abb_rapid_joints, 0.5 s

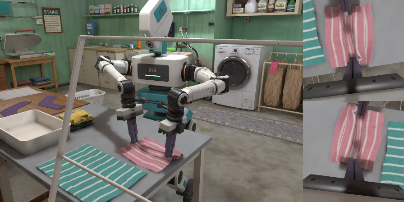R joints 104 -5 -114 59 -62 67 -19, 535 90 29, 6 17 -98, 97 -24 2, 2. L joints 92 39 -92 62 -81 88 -80, 583 281 28, -2 -14 -99, -97 24 -2, 2. Torso joints 212. Base. Camera 1436 624 553, -86 -42 -30, -44 90 -1
T_ROB_R: MoveAbsJ [103.9,-5.4,-113.6,58.7,-62.4,67.1,-18.9], vmax, fine, tool0;
T_ROB_R: g_MoveTo 2.0;
T_ROB_L: MoveAbsJ [91.7,38.8,-91.6,62.5,-80.7,87.7,-80.4], vmax, fine, tool0;
T_ROB_L: g_MoveTo 2.0;
Set_torso [211.7];
Set_base [0.0,0.0,0.0];

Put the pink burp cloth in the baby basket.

T_ROB_R: MoveAbsJ [110.5,-4.7,-113.2,65.2,-64.4,66.9,-13.2], vmax, fine, tool0;
T_ROB_R: g_MoveTo 1.5;
T_ROB_L: MoveAbsJ [94.9,44.4,-89.6,71.5,-81.4,86.9,-77.1], vmax, fine, tool0;
T_ROB_L: g_MoveTo 3.3;
